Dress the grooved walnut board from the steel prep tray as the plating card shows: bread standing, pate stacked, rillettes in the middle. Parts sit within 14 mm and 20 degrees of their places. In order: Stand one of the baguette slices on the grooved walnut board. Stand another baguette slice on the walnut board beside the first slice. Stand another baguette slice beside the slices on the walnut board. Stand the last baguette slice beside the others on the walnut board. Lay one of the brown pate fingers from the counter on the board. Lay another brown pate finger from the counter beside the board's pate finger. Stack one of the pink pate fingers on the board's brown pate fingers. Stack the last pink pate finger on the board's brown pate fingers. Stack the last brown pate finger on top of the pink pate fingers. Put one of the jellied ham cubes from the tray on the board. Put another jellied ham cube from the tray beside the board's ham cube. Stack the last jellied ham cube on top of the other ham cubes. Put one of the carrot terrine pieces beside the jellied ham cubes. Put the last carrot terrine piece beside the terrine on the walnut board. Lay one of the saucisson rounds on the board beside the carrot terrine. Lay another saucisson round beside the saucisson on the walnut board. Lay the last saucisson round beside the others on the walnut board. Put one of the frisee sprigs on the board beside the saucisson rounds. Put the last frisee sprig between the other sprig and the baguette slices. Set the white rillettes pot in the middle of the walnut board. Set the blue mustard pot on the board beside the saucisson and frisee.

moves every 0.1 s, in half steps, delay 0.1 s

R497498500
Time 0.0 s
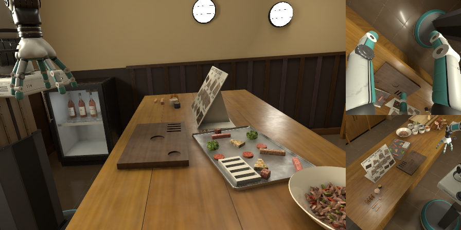C517 R396522421500600500522500598158t500410647i585472647m553573647r447573647l415472647e336406484

Ri502499499l498499499
Ri510497495l490497495
Ri519494489l481494489
Ri518494489l482494489
Ri516495489l484495489
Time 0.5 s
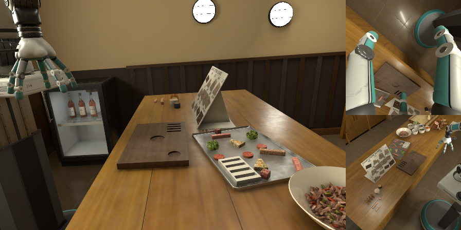C517 R396522421500600500522500598158t500410647i598468640m553573647r447573647l402468640e336406484

Ri512496491l488496491
hold
hold
R500500503500502500500
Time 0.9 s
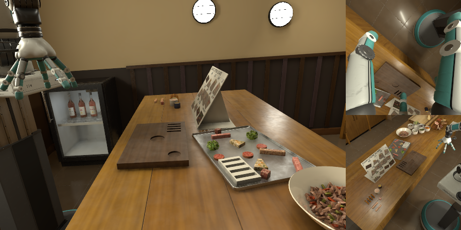C517 R396522421500600500522500598158t500410647i612463630m553573647r447573647l388463630e336406484

R508504516500512500500t500504500m498497500r502497500
R517510534498524499500t500507500m496494500r504494500
R530516555497540500500t500510500m494492500r506492500
R537522573497554500500t500510500m494492500r506492500
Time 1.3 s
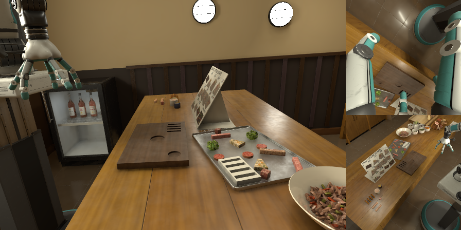C517 R399524426500600499535501594152t500416647i613463629m550568647r450568647l387463629e337406485

R544526580497562500500t500509500m494492500r506492500
R546526584497564500500t500507500m494492500r506492500
R546526584496564499500t500505500m494491500r506491500
R544526583496564499500t500505500m494491500r506491500
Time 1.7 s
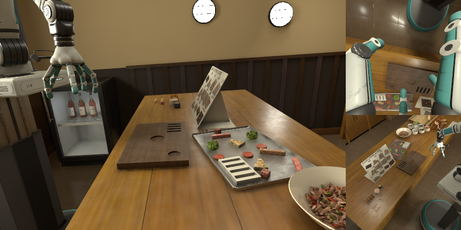C517 R409529444498600497573504568128t500427647i613463629m542558647r458558647l387463629e340406488

R546526584497564498500t500506500m494491500r506491500
R546526584497564498500t500507500m493491500r507491500
R546526584497564498500t500508500m493491500r507491500
R547526582496564495500t500508500m493491500r507491500
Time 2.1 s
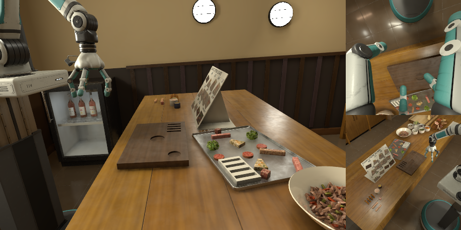C517 R420536463496600494597505526105t500435647i613463629m534547647r466547647l387463629e347407492

R545526581496564495500t500508500m493491500r507491500
R544524583495564497500t500508500m493491500r507491500
R544524583495564497500t500509500m493490500r507490500
R545526581496564495500t500510500m493490500r507490500
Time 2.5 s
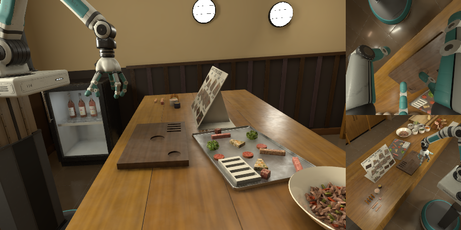C517 R430542481495599491597503477081t500445647i613463629m526536647r474536647l387463629e357411496

R545526581495564494500t500510500m493490500r507490500
R545526581495564494500t500511500m493490500r507490500
R544524583495564494500t500511499m496495499r504495499
R544524583495564494500t500511499m497496499r503496499
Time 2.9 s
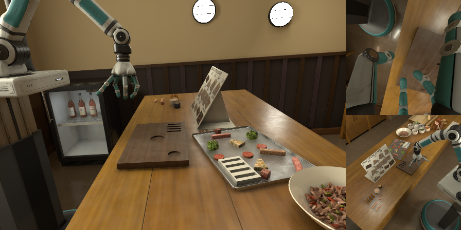C517 R441548500493599489575498434053t500458647i613463629m518525647r482525647l387463629e367417503

R545526581493564493500t500511500
R544526580493564493500t500505500m500499500r500499500
R544526580494562491500t500507497i499501501m495493497r505493497l501501501
R544524580494562491500t500501500i500500499m500499500r500499500l500500499
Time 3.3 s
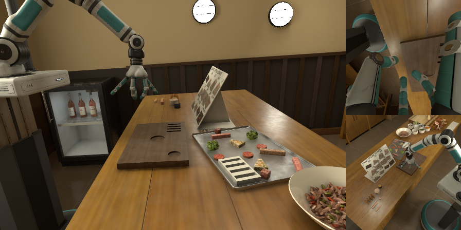C517 R453555521492599486529489405039t500470646i612463629m516521646r484521646l388463629e380428514

R543524577493560493500t500503501i500500499l500500499
R540526575493558493500t500507498i498500501m496495498r504495498l502500501
R538528571494556491500t500499501i501500500m501501501r499501501l499500499
R537528568494554491500t500501500m500501500r500501500l499500500
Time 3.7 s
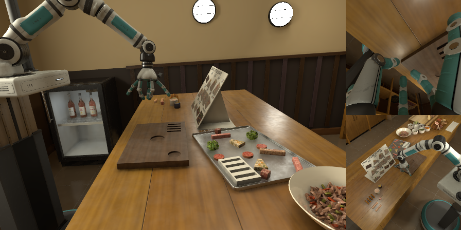C517 R461560536491598484490483402031t500475645i611464630m514518645r486518645l389464630e386437521

R534532563493548493500t500498502m502504502r498504502l499500500
R531534556495542494500
R523534541496532495500
R513528524498520496500
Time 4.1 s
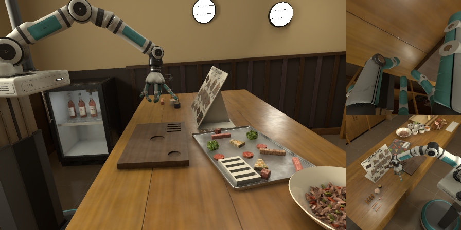C517 R469567549489598483456480412037t500473647i613464629m515522647r485522647l387464629e393451529

R503516510
R497504500500502497500l500500499
hold
hold
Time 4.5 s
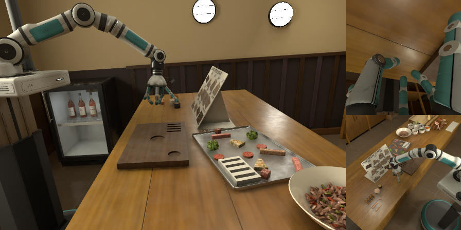C517 R470571552490598482450480416037t500473647i613464629m515522647r485522647l388464630e395456531

hold
Rl500500501
R497496498l499500500
R495494497
hold
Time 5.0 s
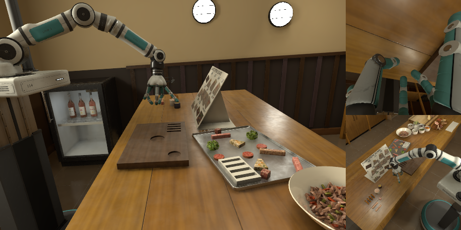C517 R470571552490598482450480416037t500473647i613464629m515522647r485522647l386463629e395456531

hold
Rl498499498
hold
Rl498499498 B502501502
Rl500500499 B506504507
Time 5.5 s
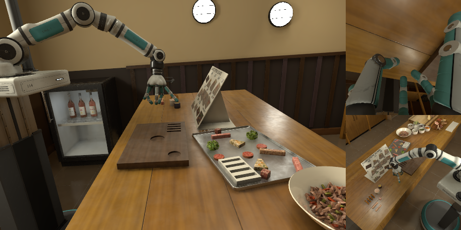C517 R470571551490598482450480416037t500473647i613464629m515522647r485522647l388464630e395455531

B513508513
R500500500 B521513520
B527517528
Rl500500501 B532520534
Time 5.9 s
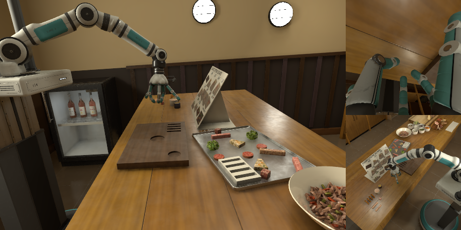C517 R474570560491598482453480414037t500473647i613464629m515522647r485522647l388464629e400456537

B537523538
Rl500500501 B541526542
B544529546
B546530548
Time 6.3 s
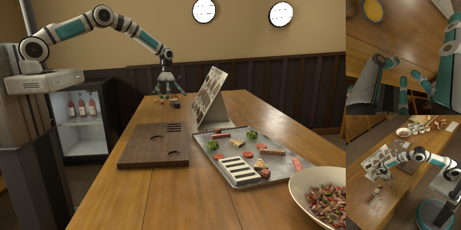C517 R484571586493598481464480409037t500473647i613464629m515522647r485522647l387463629e413456554

Rl499500499 B547530549
B546530549
Rl498499498 B545530547
B543528545
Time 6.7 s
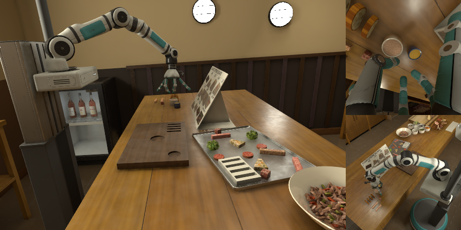C517 R493571621496598480478480405037t500473647i613464629m515522647r485522647l389464631e427455579

B540525542
B535522537
B530519532
B525516526
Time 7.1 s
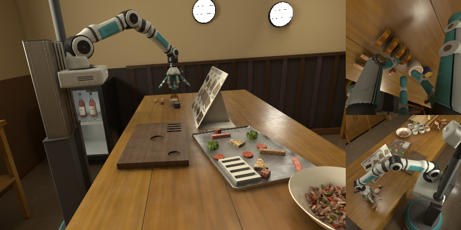C517 R496571652498598480490480403037t500473647i613464629m515522647r485522647l387463629e436455602

B519512519
B511507512
hold
hold
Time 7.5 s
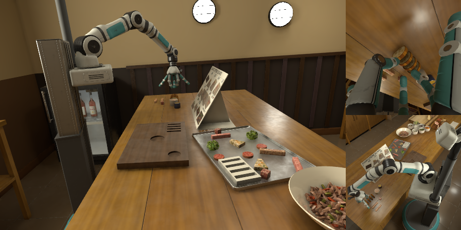C517 R496571667499598479496479402037t500473647i613464629m515522647r485522647l387463629e439455614

hold
hold
hold
hold
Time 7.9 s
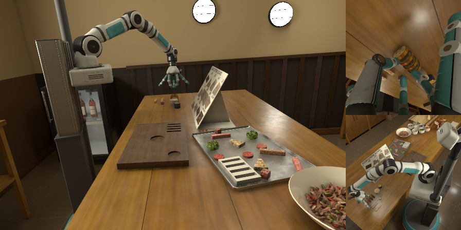C517 R496570667500598480496480402037t500473647i613464629m515522647r485522647l387463629e439455614

hold
hold
R496510499500498500500
R496524502500496500500
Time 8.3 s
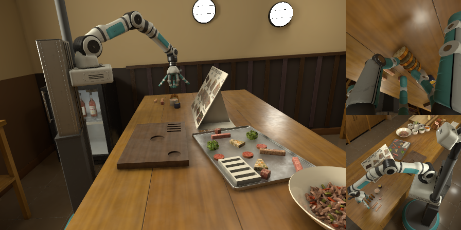C517 R496571667500598480496480402037t500473647i613464629m515522647r485522647l387463629e439455614

R495536504500494500500
R495540504502492501500
R494538501
R497530498
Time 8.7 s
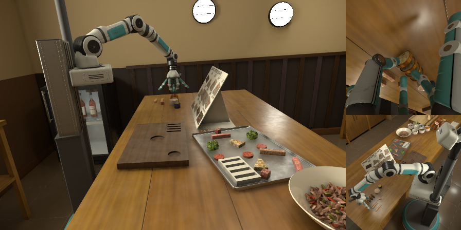C517 R495579669500598480501480402037t500473647i613464629m515522647r485522647l387463629e440460616

R497524498501500498500
R500520497t500502500m499498500r501498500
R500512497t500506500m497495500r503495500
R500504497
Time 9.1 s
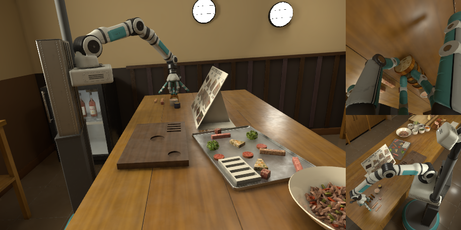C517 R495585668500598480501480402036t500474647i613464629m515521647r485521647l387463629e441464617

R498498499t500506500m497495500r503495500
Rt500506500m497495500r504495500
Rt500506500m496495500r504495500
Rt500506499m496495499r504495499
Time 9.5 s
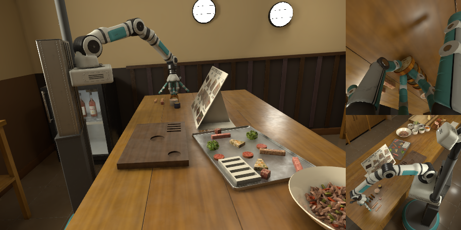C517 R495585669500598480501480402021t500482647i613464629m511515647r489515647l387463629e441465617

Rt500506499m496495499r504495499
Rt500505500m496495500r503495500
Rt500499500m498497500r503496500
Rt500502498m499497498r501497498l501500501
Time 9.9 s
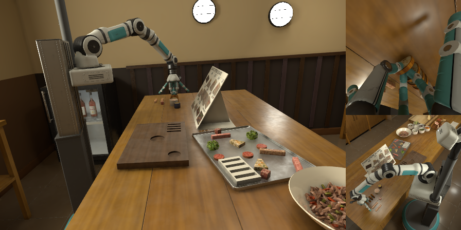C517 R495585669500598480501480402011t500487647i613464629m508511648r492511648l387463629e441465617

Rt500507496i498501502m497496496r503496496l503501503
Rt500511494i494502505m496495495r504495495l507502506
Rt500509495i493502506l508503507
Rt500509495i494502505m496494496r504494496
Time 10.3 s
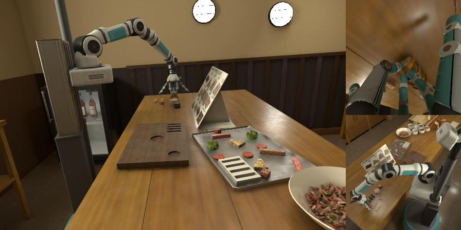C517 R495585669500598480501480402009t500488646i609465633m507510646r493510646l391464633e441465617

R498494496t500508496i494502505l506502505
R498478496i494502505r503493496l506502505
R499456494i494502504l506502504
R498434479i496501502l503501502
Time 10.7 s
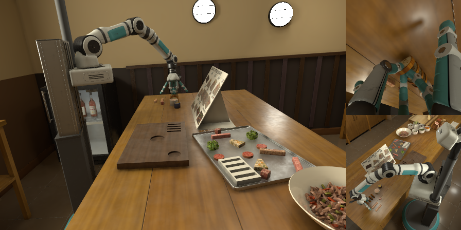C517 R495582669500598480501480402009t500488646i602467638m507510646r493510646l398467639e440463617

R497422459
R497432434497500500500i496501503m497493496l503501502
R498450413i493502504
R497468400i495502503
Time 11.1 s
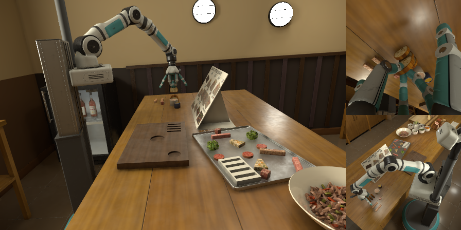C517 R495568658501598480501480402009t500488646i598468641m507510646r493510646l402468641e438449610

R499480394497502500500i500500499m497493497
R497488393i499500500
R497494393i497501501
R497496390497500500500
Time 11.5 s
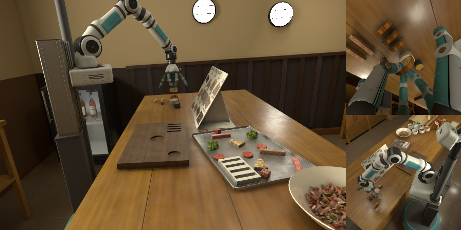C517 R495564635500598479501479402009t500488646i594470643m507510646r493510646l404469642e437436599

R497496390i496501502
R496498392497502500500
R497498390
R497498390497500500500
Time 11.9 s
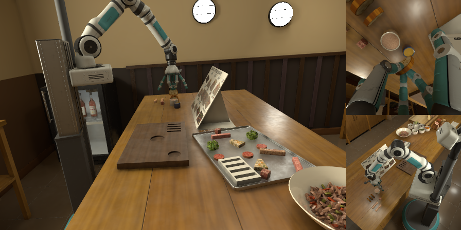C517 R494564611500597478500478403009t500488646i590471645m507510647r493510646l404469642e437428588

R497498390496500499500
R496498392
R497498393
R499498391497500500500
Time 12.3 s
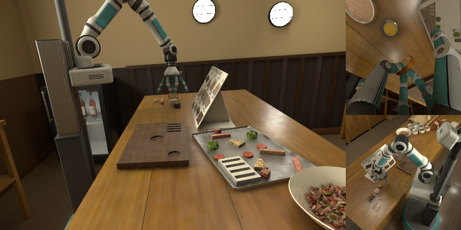C517 R494564588500597476500476403009t500488646i589471645m507510647r493510646l404469642e437423577

R497498390
R499498391497502500500
R497498390496502499500
R496498392
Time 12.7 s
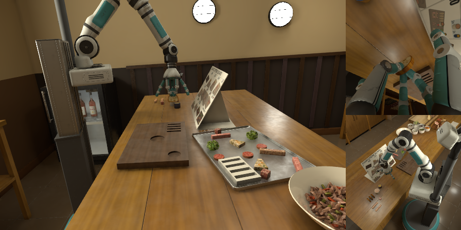C517 R494564564499597475499475403009t500488646i589471645m507510647r493510646l404469642e438420567

R496498392
R497498390497500500500t500509495r502493497
R499498391
R497498393496500499500
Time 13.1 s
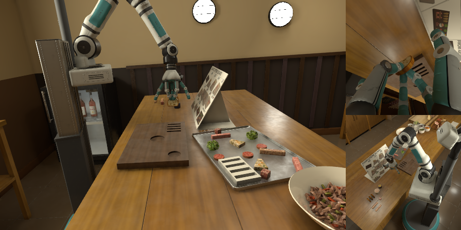C517 R493564540499596474499474404009t500488646i589471645m507510647r493510646l404469642e438419556

R497498393
R496500394
R496502399497502500500
R497504404
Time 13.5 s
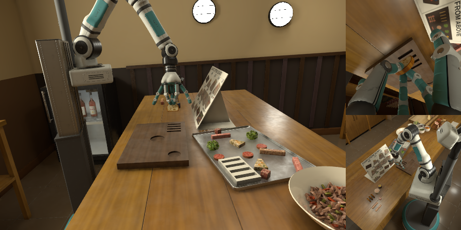C517 R493564516499596472499472404009t500488646i589471645m507510647r493510647l404469642e438419545

R500506410496500499500
R498512416
R497518424
R496526436
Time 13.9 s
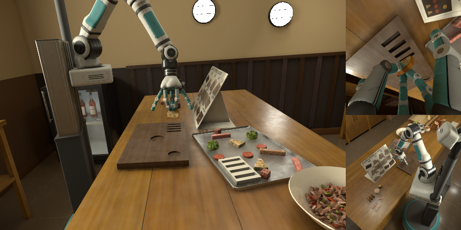C517 R493567497499596471499471404009t500488646i589471645m507510647r493510647l404469642e439422535

R497534452
R498538472
R497534490
R498520499498500499500m498493496
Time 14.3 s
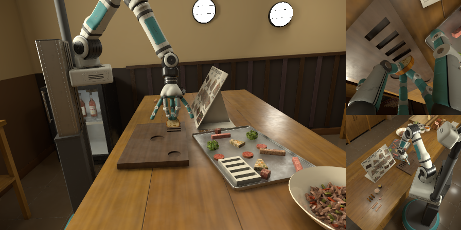C517 R493575488499596471498471404009t500488646i589471645m507510647r493510647l404469642e443428528

hold
hold
hold
hold
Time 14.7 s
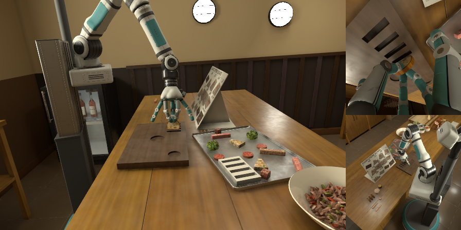C517 R493577488499595470498470405008t500488646i589471645m507510646r493510646l404469642e445430527

hold
R496498502
hold
R498498503
R499498502
hold
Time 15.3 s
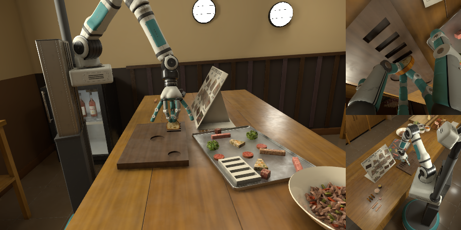C517 R493577488499595470498470405008t500488646i589471645m507510646r493510646l404469642e445430527

hold
R497504500498500499500
R499510502496500499500
R499510504
